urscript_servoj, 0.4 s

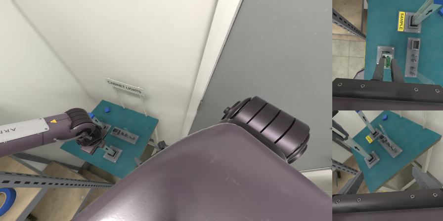R joints -2 43 -92 128 74 -34 -152, 283 -67 183, 75 20 -63, -1 -95 -32, 110. L joints 102 14 -128 104 -61 -15 27, 468 95 202, 29 14 -94, 48 -88 2, 14. Torso joints 895. Base. Head -39 56. Camera 109 -45 794, 43 -35 -83, -63 -77 0
servoj([-0.0403, 0.7419, -1.5979, 2.2365, 1.2916, -0.6003, -2.6507]) # right
rq_move(0) # right
servoj([1.7752, 0.2426, -2.2374, 1.8212, -1.0631, -0.2577, 0.4699]) # left
rq_move(222) # left
set_torso([0.895])
set_base([0.000, 0.000, 0.0000])
set_head([-0.6855, 0.9853])

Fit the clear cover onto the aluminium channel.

servoj([-0.0403, 0.7427, -1.5982, 2.2367, 1.2914, -0.5996, -2.6501]) # right
servoj([1.7969, 0.2363, -2.2124, 1.8419, -1.0937, -0.2384, 0.4948]) # left
rq_move(208) # left
set_base([0.000, 0.000, -0.0001])
